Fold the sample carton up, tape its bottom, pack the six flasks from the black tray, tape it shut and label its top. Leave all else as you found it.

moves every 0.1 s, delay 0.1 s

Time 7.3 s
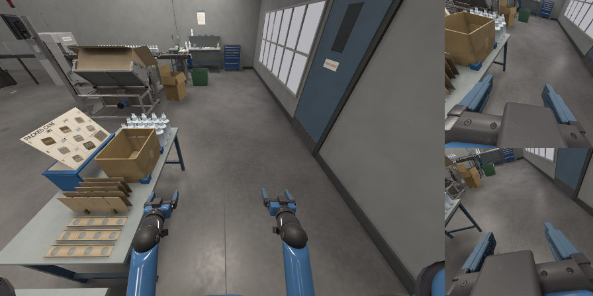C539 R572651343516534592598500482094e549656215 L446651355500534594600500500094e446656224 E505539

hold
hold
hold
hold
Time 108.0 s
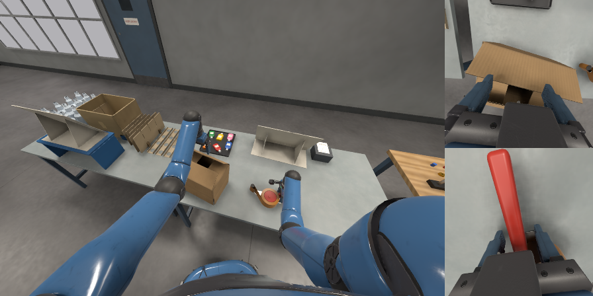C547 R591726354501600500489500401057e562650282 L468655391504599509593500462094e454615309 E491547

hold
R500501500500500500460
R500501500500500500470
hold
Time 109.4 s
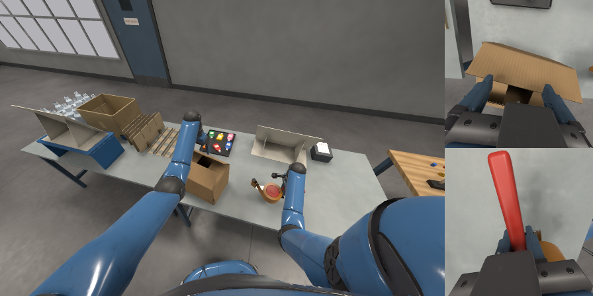C547 R591707354501600500489500401026e561650280 L468655391504599509593500462094e454615309 E491547

hold
hold
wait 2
R500497499
hold
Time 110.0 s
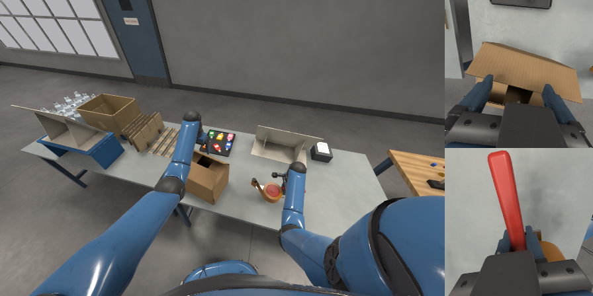C547 R591707354501600500489500401026e561650280 L468655391504599509593500462094e454615309 E491547

R499498499500500502500
hold
hold
R495496513508488505500 L508490499502504498500
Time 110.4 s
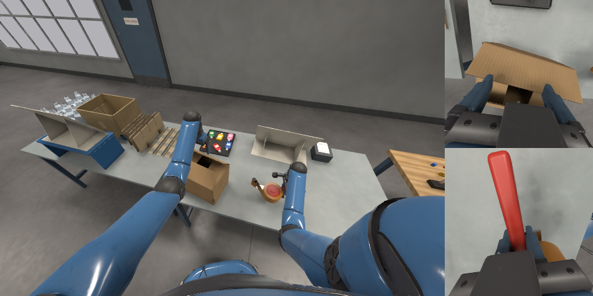C547 R590707354500600500489500401026e561650279 L468655391504599509593500462094e454615309 E491547

R490494527516476509500 L517481499504509496500
R490490532521473509500 L524484498505512494500
R491487533523473507500 L529492498505514493500
R492483533524474504500 L530497498505515493500
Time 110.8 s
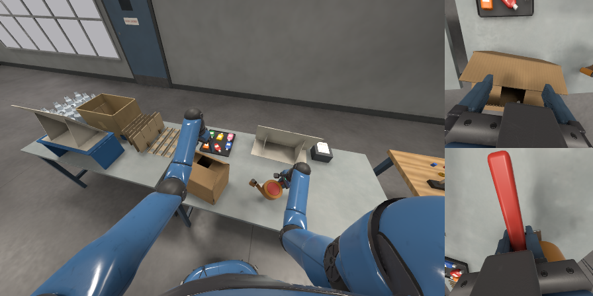C547 R586704367484595525525529408026e562650279 L478649391514598515585496447094e456617308 E491547

R494479533526475502500 L530499498506516492500
R496475533527477500500 L530502498506516492500
R498471532528479498500 L530503498506515492500
R502467531530481495500 L530503497506515492500
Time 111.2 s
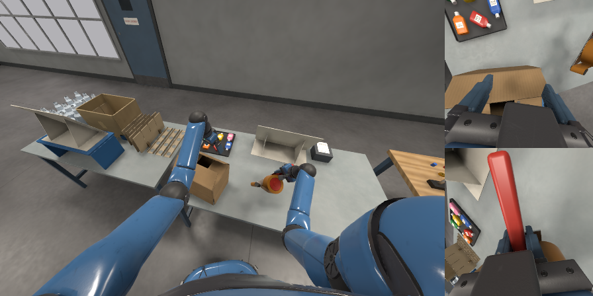C547 R584694382471579553554560441026e564650279 L491649390529594518569492428094e458619305 E491547

R506464530531483493500 L530503497506516492500
R511460527531487491500 L530504497506515493500
R515457526532490489500 L530505497506515493500
R520455523532493486500 L530505496505516492500
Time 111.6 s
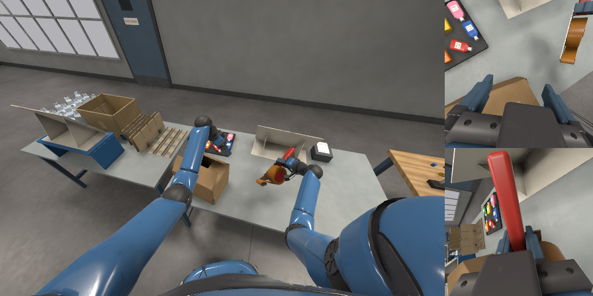C547 R589678394466552579572568486026e567649280 L505652389543588517549493413094e460620304 E491547

R524454520531497484500 L530505496505516492500
R530453516530501483500 L530505496506515492500
R535453512528504482500 L529506496506515492500
R540454508526508480500 L529506496506515492500
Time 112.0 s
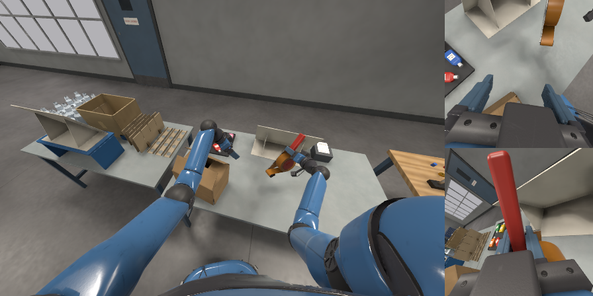C547 R601658402476519595588546513026e570648280 L518654387557581512526496403094e463619304 E491547

R539459504523510482500 L527506496506514493500
R526475501514507489500 L516503497504508496500
R509490499
hold
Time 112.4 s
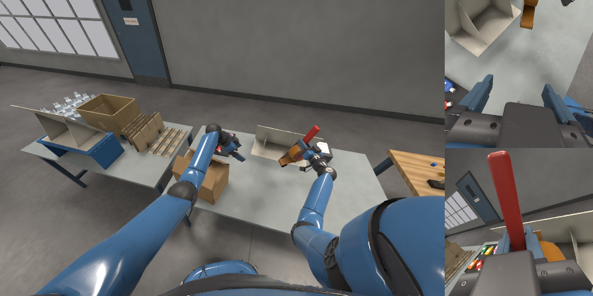C547 R612647403487501599596527512026e572647281 L526656386564577509513500401094e464617305 E491547

hold
hold
R500499500501500499500
B500502499
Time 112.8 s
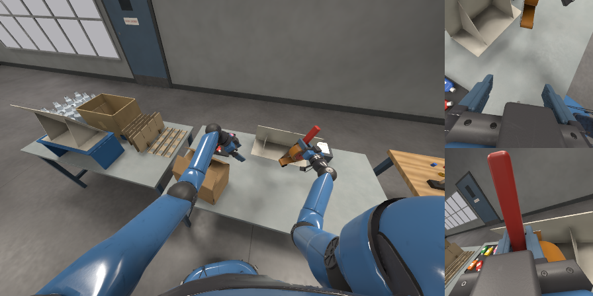C547 R613647403487501599596526512026e572647281 L526656387564577509513500401094e465617305 E491547

B501506497
B502512494
B503518491
B503525488
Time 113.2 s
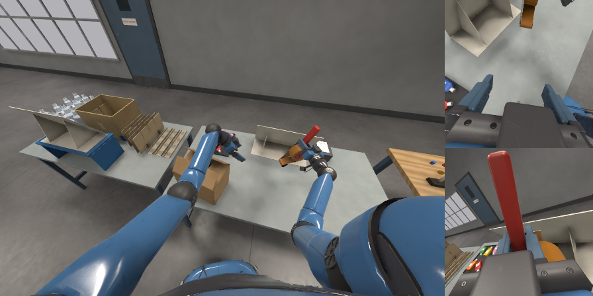C547 R612648403487501599596526512026e571647281 L525656386563577509513500401094e464617305 E491547

B504531485
L498499499 B505537482
B506542479
B507547476
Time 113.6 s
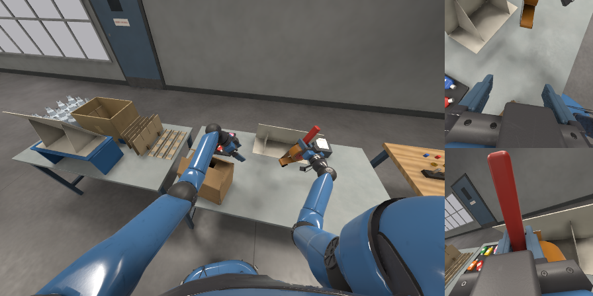C547 R612647404487501599596526512026e572647281 L525656387563577509513500401094e464617305 E491547

B508551473
B509556471
B509560470
B510563469
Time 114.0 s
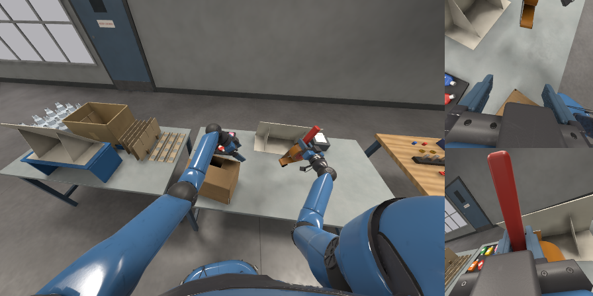C547 R612647403487501599596526512026e572647281 L525656387563577509513500401094e464617305 E491547

B510565467
B511568465
B511569465
B512570465
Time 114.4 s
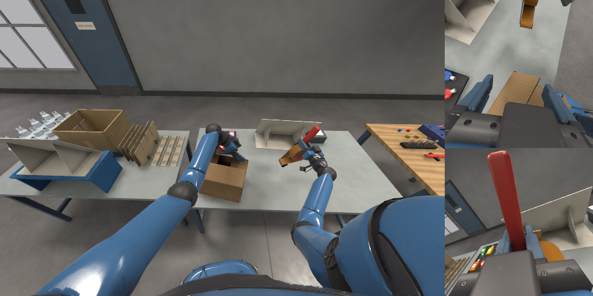C547 R612647404487501599596526512026e572647281 L526656387564577509513500401094e465617305 E491547

B511570464
B511571463
B511570464
B511569466
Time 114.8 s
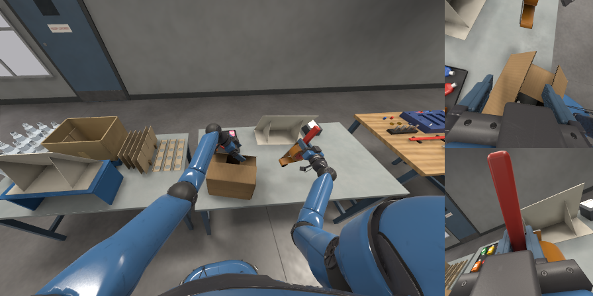C547 R612647404487501599596526512026e572647281 L526656387564577509513500401094e465617305 E491547

B511567467
B510565467
R500499500 B510562468
B509558471
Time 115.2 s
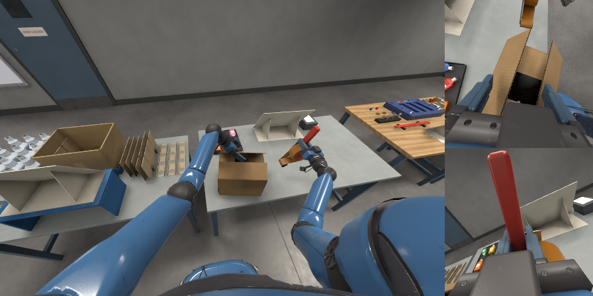C547 R613647403487501599596526512026e572647281 L526656387564577509513500401094e465617305 E491547

B508553473
B507549475
B507545477
B506540480
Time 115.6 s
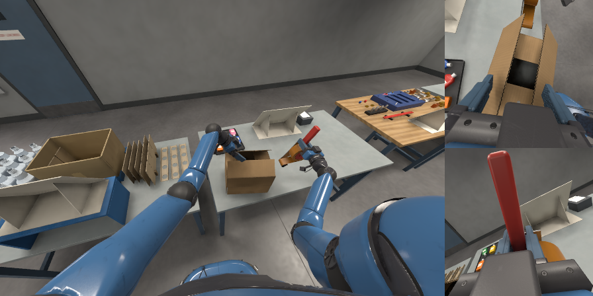C547 R613647403487501599596526512026e572647281 L526656387564577509513500401094e465617305 E491547

B505534483
B504528486
B503522488
B502516491
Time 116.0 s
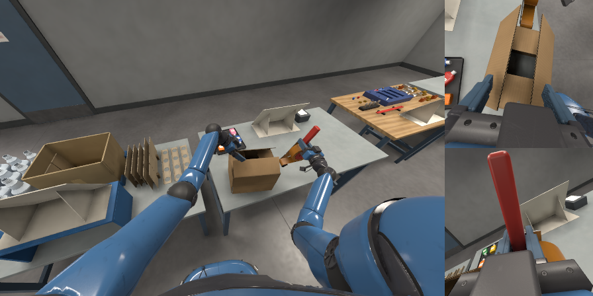C547 R613647403487501599596526512026e573647281 L526656387564577509513500401094e466617305 E491547

B501510495
hold
hold
L501502499
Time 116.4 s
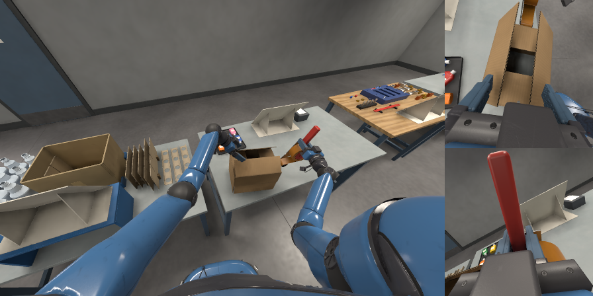C547 R613647403487501599596526512026e572647281 L526656387564577509513500401094e465617305 E491547

R499499498 L498512499
R496498497500501500500 L496523499500501500500
R496498497 L496528499
L497528499
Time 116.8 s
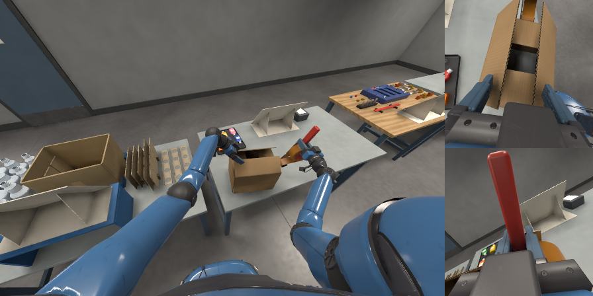C547 R612647403488501599596526511026e571648280 L525664387564577508512500401094e464617305 E491547

L498531499
R499500500 L500530499
R490500499 L500521498
R480500498
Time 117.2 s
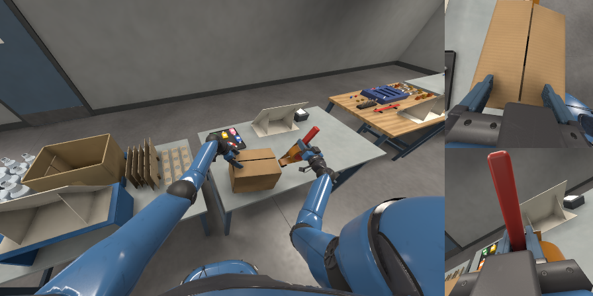C547 R610647403488501599596526511026e570649280 L525674387564576509512501401093e464616307 E491547

R475500498
R477500498
R486500499
R494499500
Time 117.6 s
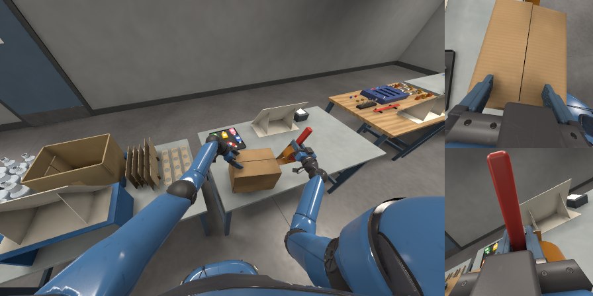C547 R602647402489501599597523511027e565651276 L525674387564576509512501401093e465616307 E491547

R496492501500499502500
R495484501500499500500
R495480501500499499500
R495479500501500499500
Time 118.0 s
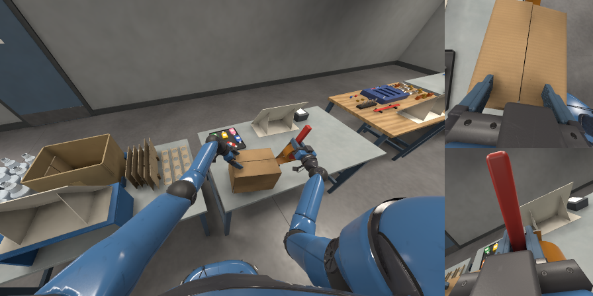C547 R600642401488501599597521512026e565651276 L525674387564576509512501401093e464616307 E491547

R494479500501500497500
R492481500501499495500
R491482500501500493500
R489483500501500492500
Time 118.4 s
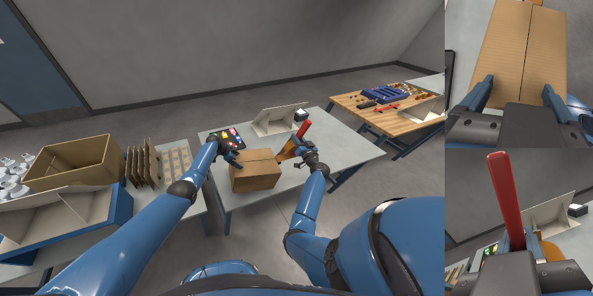C547 R597634401488501599599513512026e564651276 L525674387564576509512501401093e464616307 E491547

R486486499501500491500
R483490499502500490500
R482491498502500490500
R482491498501500491500
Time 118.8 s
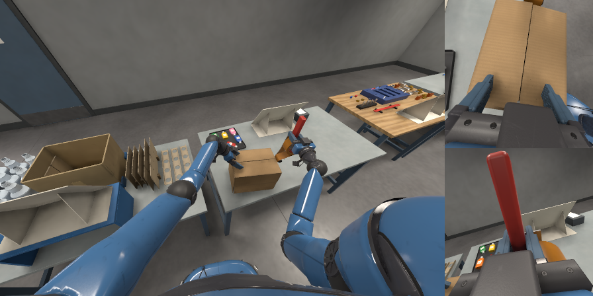C547 R590629400488501599599498512026e562652274 L525674387564576509512501401093e465616307 E491547

R482495498501500491500
R480499499501499491500
R480501499501499492500
R480501498501500492500
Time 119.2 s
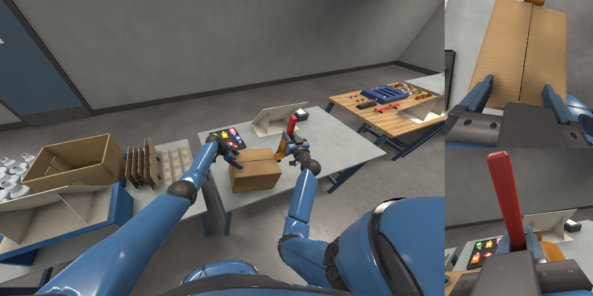C547 R582628399488501599598484512026e558653272 L525674387564576509512501401093e465616307 E491547

R480502498501500494500
R479503498501500495500
R479504498501499497500
R479504498500499498500
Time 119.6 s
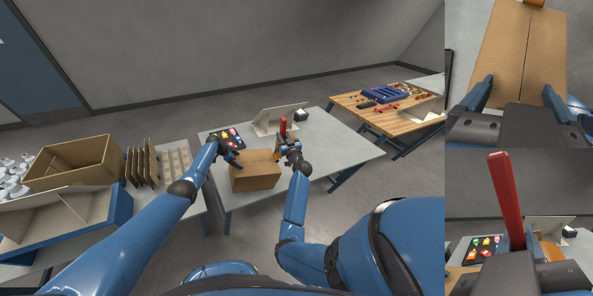C547 R573628398488500599596474511026e555654268 L525675387564576508512500401094e465616307 E491547

R480503499500500498500 L500504500
R480503499500500498500
R480503498500500498500
R480503498500500498500 L499500500
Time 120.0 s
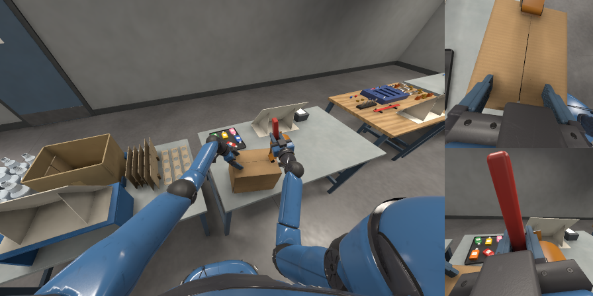C547 R564628397488500599595470511026e553654266 L525675387564576508512500401094e465615307 E491547

R483503499500499497500 L496481499500499499500
R485503499500499497500 L492458499501497497500
R486503498500500498500 L485449497502494496500
R487503498500500498500 L478450493502491495500
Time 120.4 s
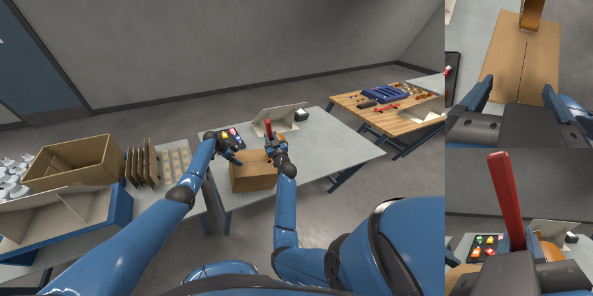C547 R557629396488500599593465511026e552655263 L521660386566574513517501402094e461623301 E491547

R487503498499500498500 L472454490502488493500
R487503498499500498500 L467458488503486491500
R487503499500500498500 L465461487504485491500
R487503499500500498500 L464462488504485492500
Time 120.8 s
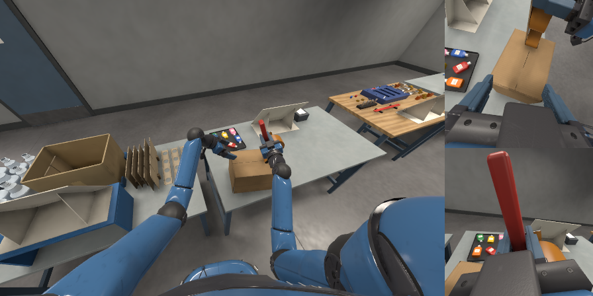C547 R552629396488500599591461511026e551655262 L507642381570565530538503407094e453635291 E491547

R488503499500500498500 L463461488503485491500
R486504498500500497500 L463461488503485491500
R476508497501500491500 L463461487504485491500
R465513496501500486500 L465464488504486492500
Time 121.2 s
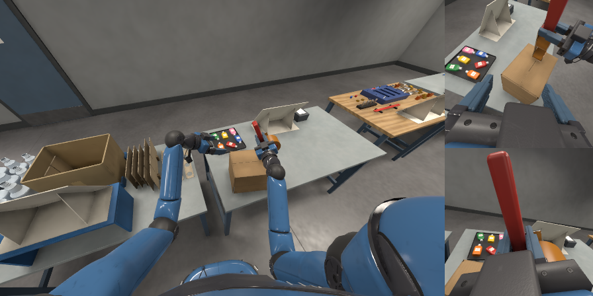C547 R544630395489500599587452510026e550655260 L491625375568554550558502419094e446642283 E491547

R459515495501499484500 L478478492502491495500
R459516495501499484500 L492492498
R460516496501500485500
R459516497501500485500
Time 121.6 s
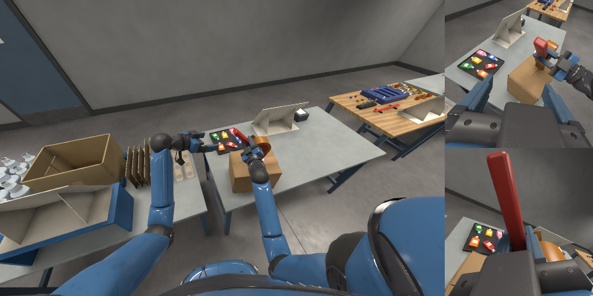C547 R527636392489500599570429508026e549655258 L485619374566550556565500424094e445643281 E491547

R458514496501499487500 L501500500
R458512495501499490500
R458511494501500492500
R458511494501500493500
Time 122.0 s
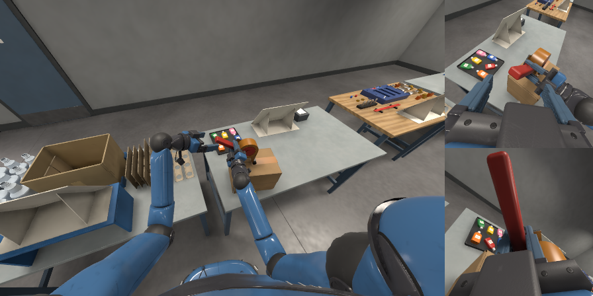C547 R508642390489500599555417506026e546655260 L485619373566550556564500424094e444643281 E491547

R459511495501499493500
R459512496501499493500
R459512495500500493500
R459511495500500493500
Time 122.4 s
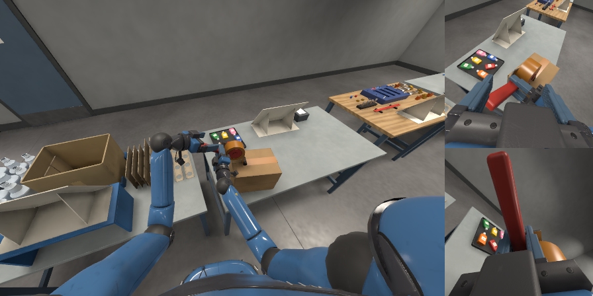C547 R490647388489500599543410505026e541654264 L485619373566550556564500424094e444643281 E491547

R458511495501499493500
R461510495501499493500
R477506497
R493501499
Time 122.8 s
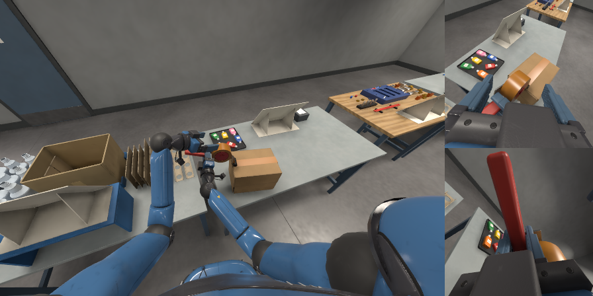C547 R475651386489500599533406504026e535653268 L485619373566550556564500424094e445643281 E491547

hold
R501499499500500501500
R501500500
R499501500500500500500
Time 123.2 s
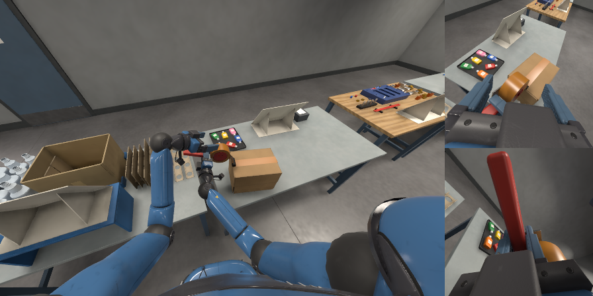C547 R474651386489500599533406504026e534653268 L485619373566550556564500424094e444643281 E491547

R494504498500500497500 L500500499
R488508496501500494500 L504501499
R486510496501500492500 L522509502499500502500
R486511496501500491500 L540518506497500504500
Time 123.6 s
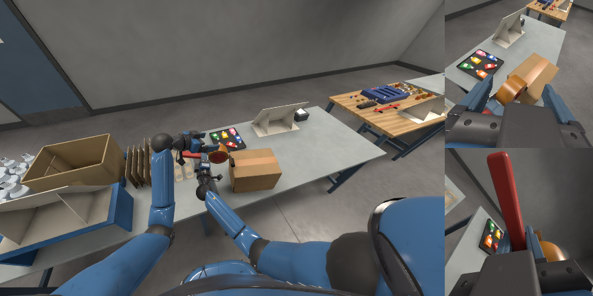C547 R470655385489500599525403503026e533652269 L489621374566551555564500423094e447643281 E491547

R488511498501500491500 L548521508496500504500
R490514498501500491500 L549522508496500504500
R490515498501500491500 L548522509497500505500
R490514498501500492500 L547521509497500505500
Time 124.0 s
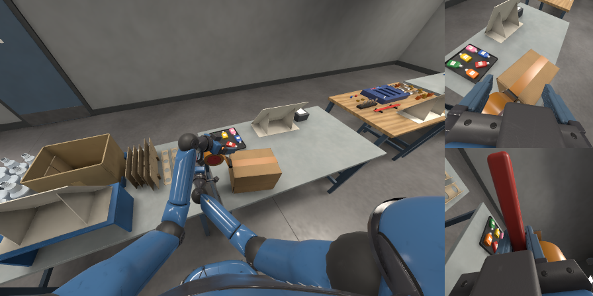C547 R465661384489500599513401502026e529651271 L510631378562559552564500423094e456640283 E491547

R494508499501500495500 L546522509496500504500
R498502499 L546524509496500504500
R500498500500500499500 L543528509496500505500
L539533509496500505500
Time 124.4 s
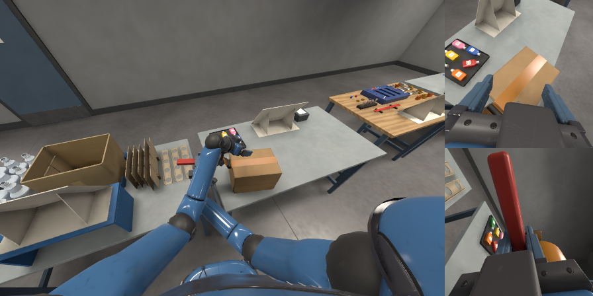C547 R464664384489500599509400501026e528650272 L530642382558566548564500423094e467635287 E491547

L532540508496500506500
R500499499 L526545508496499506500
L522547508496499506500
L519545507496500505500
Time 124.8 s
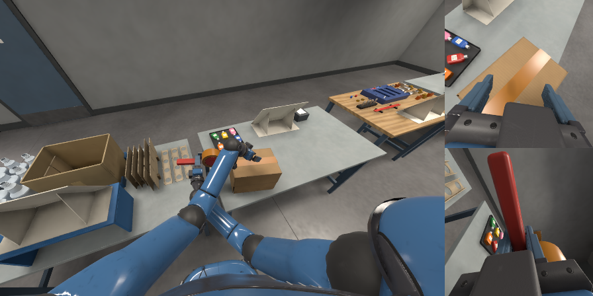C547 R464664384489500599509400501026e528650271 L543662386551574543564500423094e475628291 E491547

L511534504497500503500
L503521501
L500515500
R500500499500500498500 L499514499
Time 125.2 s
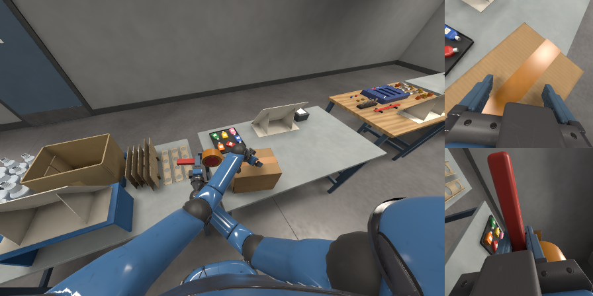C547 R464664384489500599509400501026e528650271 L546673387549577541564500423094e477624293 E491547

R503506500501500497500 L499508499
R506512500501500496500
R505516500 L499504499
R504517501500500498500
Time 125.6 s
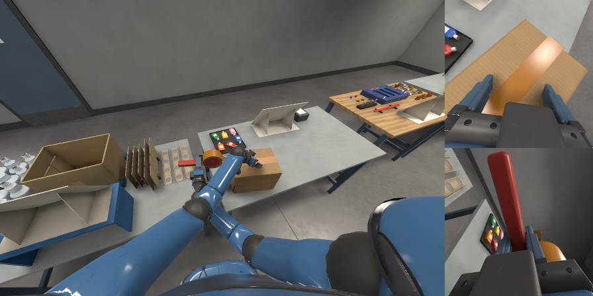C547 R465668384489500599506400500026e528650272 L547675387550576542564500423094e478624294 E491547

R503518501
R503518501
R503518500
R502517500
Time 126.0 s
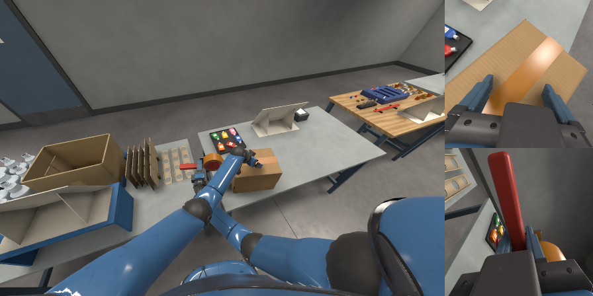C547 R465676384489500599506400500026e527650274 L547675387550576542564500423094e478624294 E491547

R495509500
R487500499
R482495498
R482495498 L498501499
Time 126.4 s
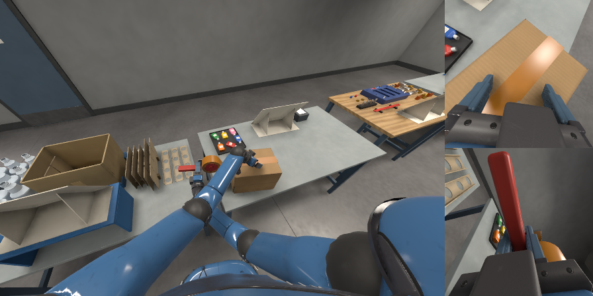C547 R460678384489500599505400500026e522648276 L546675387550576542564500423094e477625294 E491547

R489497498 L495488497500500500500
L493473495501500499500
R500499499 L492464495502500499500
L492466495502500499500
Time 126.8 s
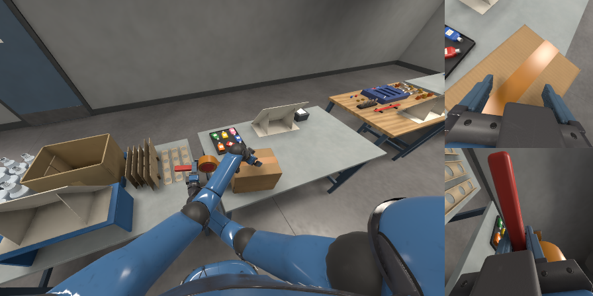C547 R458678383489500599505400501026e520647276 L544665385551575543564500423094e475628291 E491547

L495479497
R500499500 L499493499
hold
hold
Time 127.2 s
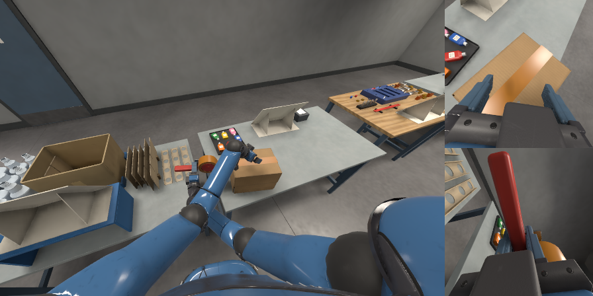C547 R458678383489500599505400501026e520647276 L542660385551574543564501423094e474629290 E491547

R501478499504500503500 L503481504503500498500
R502457498507500507500 L505462508506500496500
R502449497509500509500 L506455510508500496500
R502449497509500509500 L506458509508500496500
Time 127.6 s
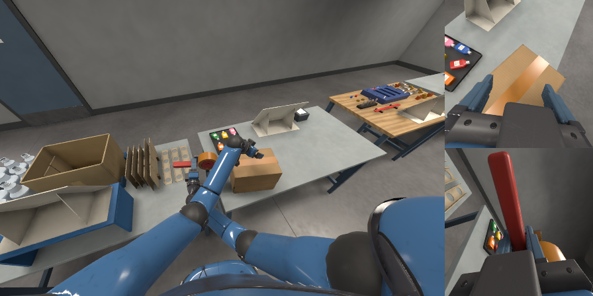C547 R458663383489491599515401493026e523649274 L544647388554569549564504423094e475627292 E491547

R502449498509500509500 L506457510508500496500
R502454498508500508500 L505460510507500496500
R501472499505500505500 L503476506504500497500
R500490499 L501492501502500499500
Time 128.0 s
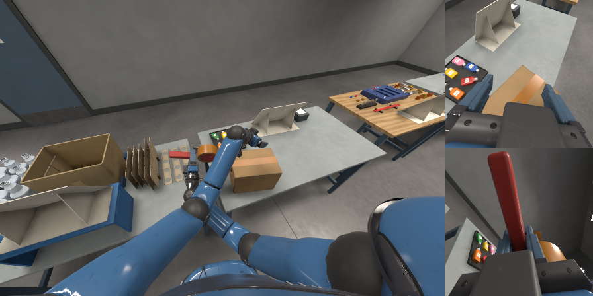C547 R459645382491480598527405483026e524649273 L546632392558561555565507424094e476624294 E491547

hold
R500499499501500499500
hold
hold
